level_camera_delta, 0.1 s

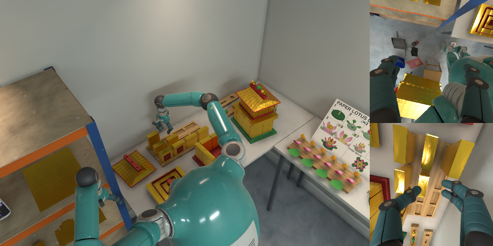R -196 1366 1307, -1 100 2, -79 -2 61, 40, tips 0 -29 145, 12 28 147, -12 28 147. L -366 1068 594, 0 100 0, 73 0 68, 126, tips 0 75 145, 12 -74 147, -12 -74 147. Base. Camera 2268, -4 71 71, 100 5 0

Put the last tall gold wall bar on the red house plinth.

R455503502501518501499t500500500i500499500m500499500 L500500500 B500500500
